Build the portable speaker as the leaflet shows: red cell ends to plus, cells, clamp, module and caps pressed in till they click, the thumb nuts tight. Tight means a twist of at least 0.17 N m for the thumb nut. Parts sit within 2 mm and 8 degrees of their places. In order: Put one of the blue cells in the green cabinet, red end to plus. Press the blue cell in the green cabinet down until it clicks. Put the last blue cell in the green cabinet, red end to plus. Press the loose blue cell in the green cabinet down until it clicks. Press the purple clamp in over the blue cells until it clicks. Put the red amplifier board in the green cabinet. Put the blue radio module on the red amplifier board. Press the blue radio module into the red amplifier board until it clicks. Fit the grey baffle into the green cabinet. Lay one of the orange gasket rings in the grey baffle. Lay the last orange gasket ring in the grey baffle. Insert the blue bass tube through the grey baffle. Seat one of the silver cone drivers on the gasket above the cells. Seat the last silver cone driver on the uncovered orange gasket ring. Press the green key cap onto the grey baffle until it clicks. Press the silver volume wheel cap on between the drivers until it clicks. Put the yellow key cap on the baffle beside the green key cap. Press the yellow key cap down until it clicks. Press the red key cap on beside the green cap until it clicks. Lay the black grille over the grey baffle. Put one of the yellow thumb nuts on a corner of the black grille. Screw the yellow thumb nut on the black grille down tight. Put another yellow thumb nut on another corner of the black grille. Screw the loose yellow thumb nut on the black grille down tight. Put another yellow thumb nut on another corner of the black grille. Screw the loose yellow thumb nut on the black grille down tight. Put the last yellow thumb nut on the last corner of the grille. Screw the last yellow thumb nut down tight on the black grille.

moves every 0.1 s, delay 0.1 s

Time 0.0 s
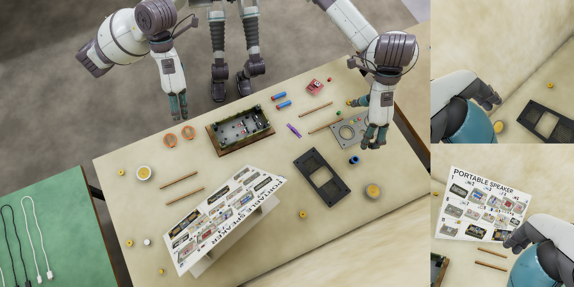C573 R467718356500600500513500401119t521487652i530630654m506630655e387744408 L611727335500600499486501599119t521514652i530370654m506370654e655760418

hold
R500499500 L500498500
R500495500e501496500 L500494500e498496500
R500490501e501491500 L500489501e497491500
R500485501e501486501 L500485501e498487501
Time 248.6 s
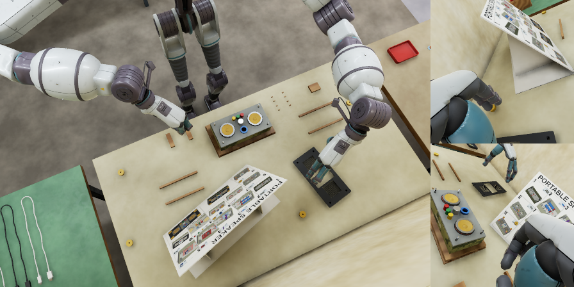C573 R460752343499600499586500448002t524542633i527574635m509555593e326682376 L593765312498600499560502580119t521514651i530371654m506370654e603730439

L517529486499517499500
L508533494500515499500
L501531499500512499500
L500523500500508499500
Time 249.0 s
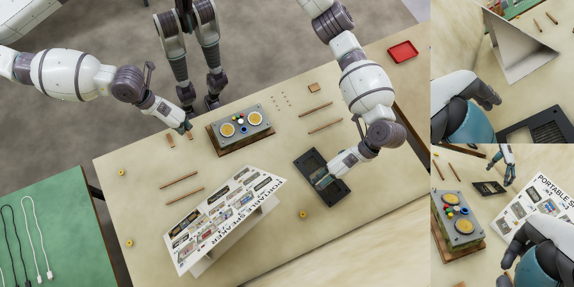C573 R460752343499600499586500448002t524542633i527574635m509555593e326682376 L599776307498600499577502564119t521514651i530371654m506370654e599728430

L500513500500504499500
L500505500
hold
hold
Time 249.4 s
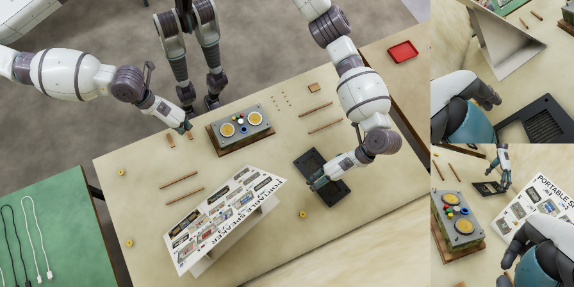C573 R460752343499600499586500448002t524542633i527574635m509555593e326682376 L599782307499600499582502558119t521514651i530371654m506370654e597728427

hold
hold
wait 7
L500509500499501500500
L500519500
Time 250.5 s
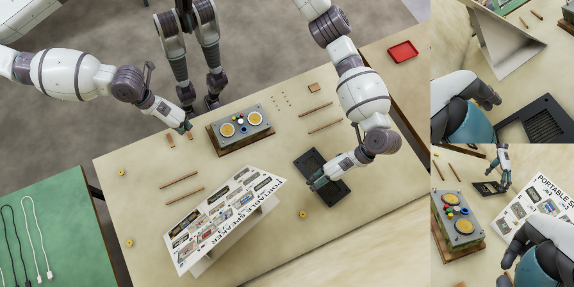C573 R460752343499600499586500448002t524542633i527574635m509555593e326682376 L599784307499600499582502558119t521514651i530371654m506370654e597729427

L499524501
L500521500
L501515500
L500509500
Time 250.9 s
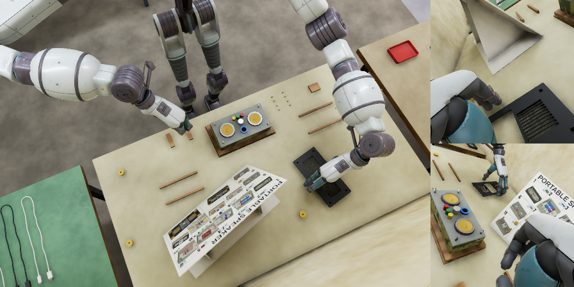C573 R460752343499600499586500448002t524542633i527574635m509555593e326682376 L599792307499600498582502557119t521514651i530371654m506370654e595731427

hold
L500501500
hold
hold
hold
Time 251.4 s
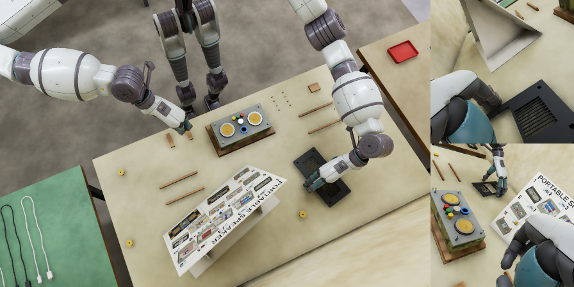C573 R460752343499600499586500448002t524542633i527574635m509555593e326682376 L599793307499600498582502557119t521514651i530371654m506370654e594731426

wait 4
Lm501500500
hold
Lt500495501i500501500m500501500
Lt500490502i500504501m500504500
Lt500490501i500505500m500505500
Lt500492501i500501499m500506500
Lt500499500i500494498m500506500
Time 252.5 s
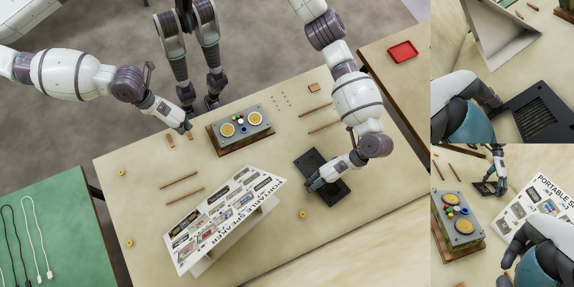C573 R460752343499600499586500448002t524542633i527574635m509555593e326682376 L599793307499600498582502557110t521507653i529378656m506374654e594731426

Lm500506500
Lm500506500
Lm500506501
Lt500494501i500497499m500501500
Lt500491502i500499500
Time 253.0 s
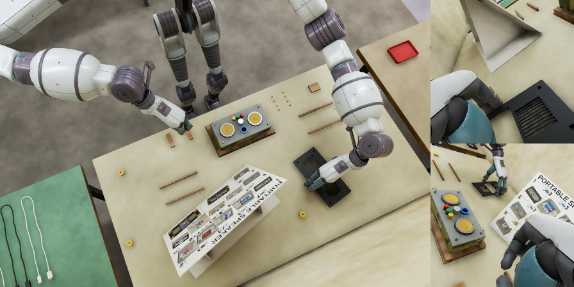C573 R460752343499600499586500448002t524542633i527574635m509555593e326682376 L599793307499600498582502557108t522506653i529377656m506379654e594731426

Lm500501500
Lm500503501
Lt499495500
Li500501500
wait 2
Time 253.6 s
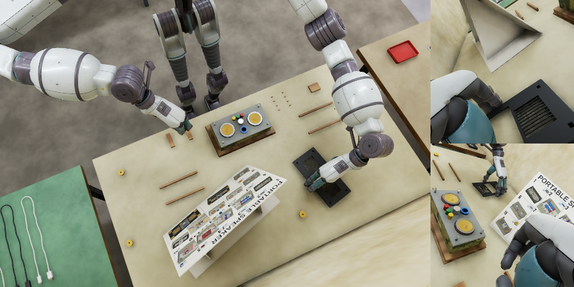C573 R460752343499600499586500448002t524542633i527574635m509555593e326682376 L599793307499600498582502557107t522504653i529376655m506378654e594731426

L499496500
L498489501
L491481506500499499500
L482477513
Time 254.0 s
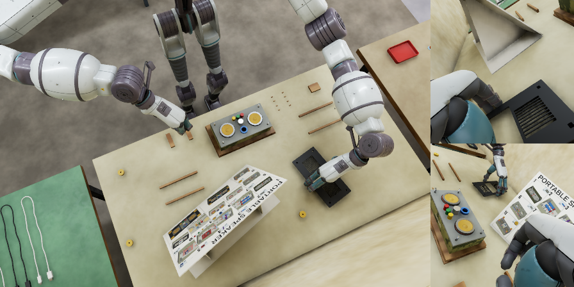C573 R460752343499600500586500448002t524542633i527574635m509555593e326682376 L598791308499600498582502557107t521504653i529376655m506377655e595731427

L471477520500494500500
L463477525500488501500e514516540
L459480528500484501500
L459481528500482501500
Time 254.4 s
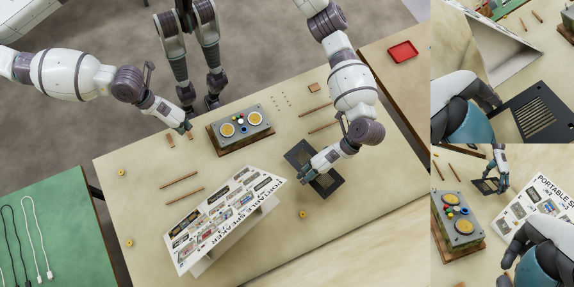C573 R460752343500600500586500448002t524542633i527574635m509555593e326682376 L585780317500600498574501567107t521504653i529376655m506377655e601738445

L459481526500482501500
L462482525500482501500
L463483524500481501500
L464484524500481501500
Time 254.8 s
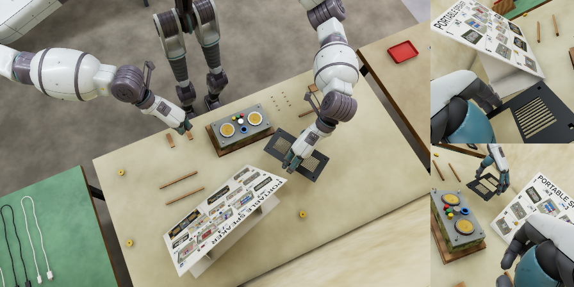C573 R460752343500600499586500448002t524542633i527574635m509555593e326682376 L567772327501600498553501585107t521504653i529376655m506377655e601744458

L464484523500481501500
L465484523500482501500
L465484522500482500500e484517507
L465484522500481500500
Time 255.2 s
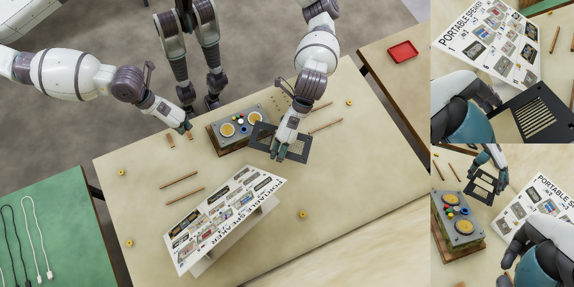C573 R460752343499600500586500448002t524542633i527574635m509555593e326682376 L553766336500600498530502595107t521504653i529376655m506377655e599748463

L465484523500481500500
L464484523501482500500
L463484524501482500500
L462485524501481499500
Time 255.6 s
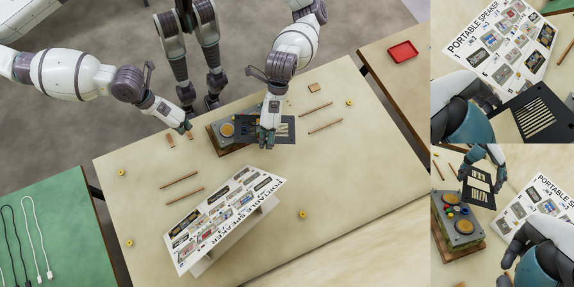C573 R460752343499600500586500448002t524542633i527574635m509555593e326682376 L536758347500600497498503600107t521504653i529376655m506377655e587758462

L464499523501482499500
L467516520501482499500
L478528514501485499500
L491533506501488499500
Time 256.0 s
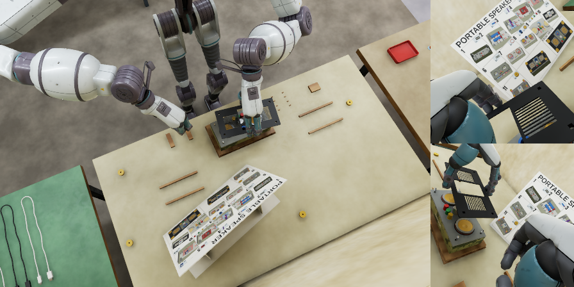C573 R460752343499600500586500448002t524542633i527574635m509555593e326682376 L521760356500600497471503596107t521504653i529376655m506377655e573766462

L499529501501492499500
L500521500501495500500
L500511499
hold
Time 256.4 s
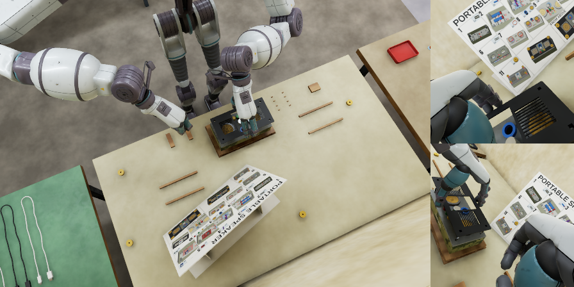C573 R460752343499600499586500448002t524542633i527574635m509555593e326682376 L521770356501600498461502592107t521504653i529376655m506377655e570769465

hold
hold
hold
L500501501499500500500
L500502501498500501500
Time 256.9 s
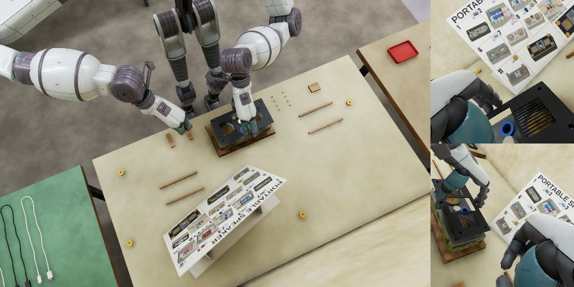C573 R460752343499600499586500448002t524542633i527574635m509555593e326682376 L521771356501600498460502592107t521504653i529376655m506377655e569769466

L500502501498500501500
L500502501498500502500
L500502501498500502500
L500502501
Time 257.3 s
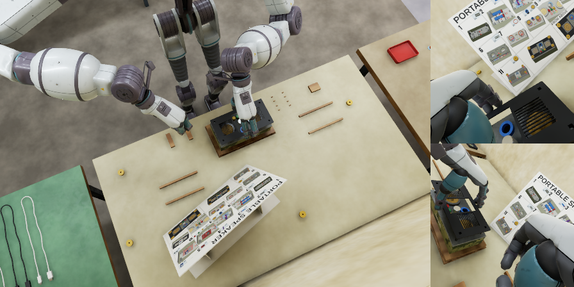C573 R460752343499600499586500448002t524542633i527574635m509555593e326682376 L520772357499600495460504592107t521504653i529376655m506377655e570770469

L500502500
L500504500499500500500
L500506500
L500506500
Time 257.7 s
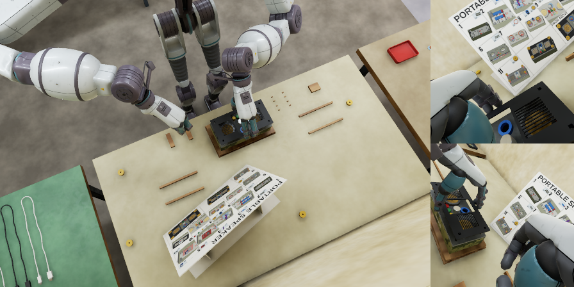C573 R460752343499600499586500448002t524542633i527574635m509555593e326682376 L520773357499600494460505592107t521504653i529376655m506377655e570770470

L500505500
L500504500
L500505500
L500505500e503499501
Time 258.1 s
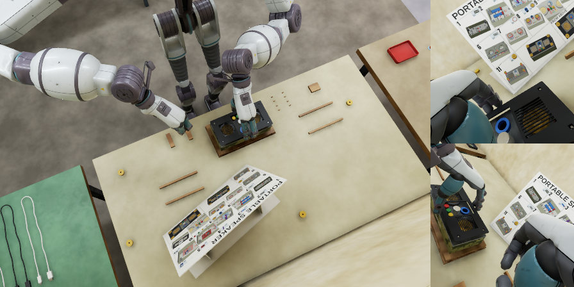C573 R460752343499600499586500448002t524542633i527574635m509555593e326682376 L520776357499600493460505592107t521504653i529376655m506377655e570770472

L500505500
L501504500
L500504500
Lt500495501m500504500
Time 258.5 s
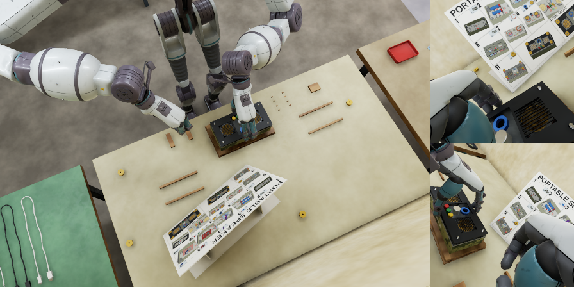C573 R460752343499600499586500448002t524542633i527574635m509555593e326682376 L521778357499600493460506592107t521504653i529376655m506377655e571770473

L500501500
L500501500
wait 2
Lt500497501m500503500
L500500500500500500500t500499500m500501500
Lt500501500i500499500m500499500
hold
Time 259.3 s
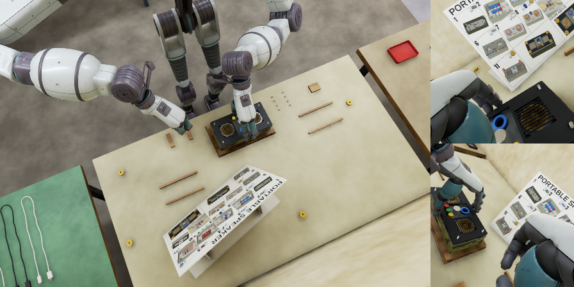C573 R460752343499600499586500448002t524542633i527574635m509555593e326682376 L520778357498600494460505592109t521505653i529375655m506376654e570770473

Lt500501500i500499500m500499500
Lt500501500i500499500m500499500
Lt500504500i500497499m500496500
Lt500509499i500497499m500494500
Li500496499
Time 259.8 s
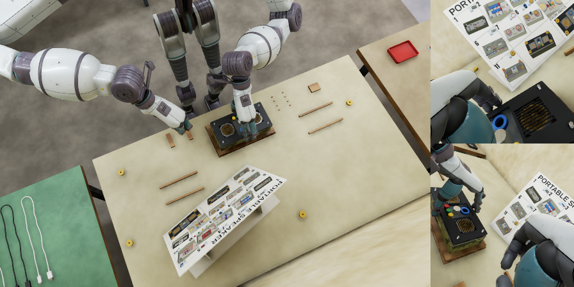C573 R460752343499600499586500448002t524542633i527574635m509555593e326682376 L520778357499600494460505592115t521508653i529374655m506373655e570770473

hold
Lt500501500
hold
hold
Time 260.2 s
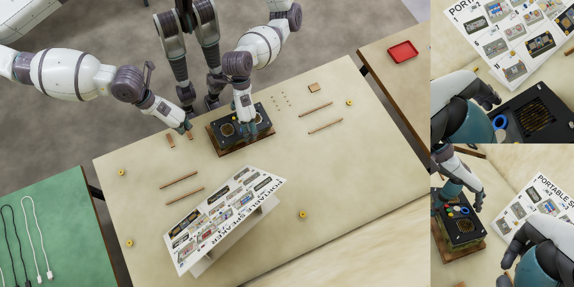C573 R460752343499600499586500448002t524542633i527574635m509555593e326682376 L520778357499600494460505592119t521515651i529371654m506370655e570770473

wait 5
L500499500
hold
hold
hold
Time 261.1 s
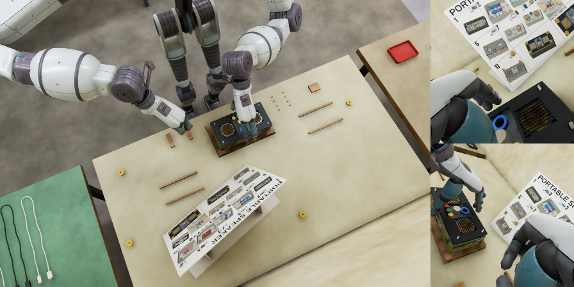C573 R460752343499600499586500448002t524542633i527574635m509555593e326682376 L520778357499600494460505592119t521514652i529371654m506370655e570770473

R495503491500502500500t500498500i499502500 L502491502
R490507481500505500500t500494500i499506500 L506481505
R484511470500508500500t500492501i499508500 L517476511500502500500
R480514463500511500500t500494500 L529479519501504500500
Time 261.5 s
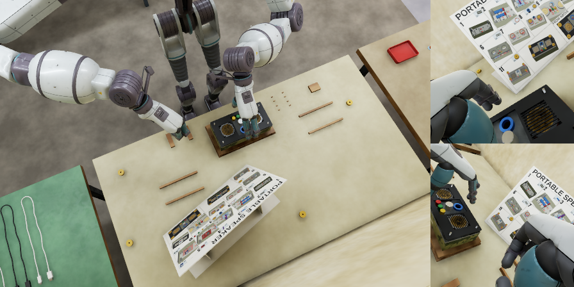C573 R456755336499600500582500443010t524537633i526580635m509555593e325681377 L524771359499600493461506592119t521514652i529371654m506370655e573769473

R478515459500513500500t500497500 L536481524501508500500e541480525
R479516458500514500500 L539482526502512500500e548473531
R478516458499514500500 L540483526502515499500e549467535
R477515457499515500500 L539483526502516499500e549462538
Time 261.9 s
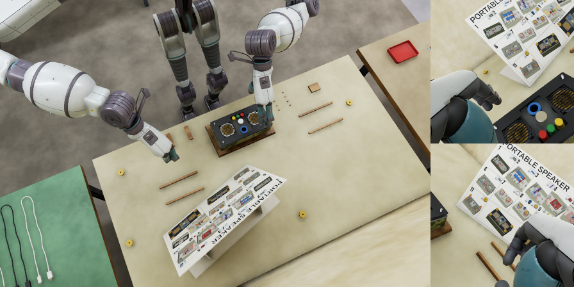C573 R449760320500600501571501429014t524534633i526583635m509555593e325682377 L537764369499600495474504596119t521514652i529371654m506370655e587762482

R477516457499516500500 L539484526502516500500
R478516457499516501500 L540484526502516500500
R478516457499516501500 L540484526502516499500
R478516457499517500500 L539484525501516499500
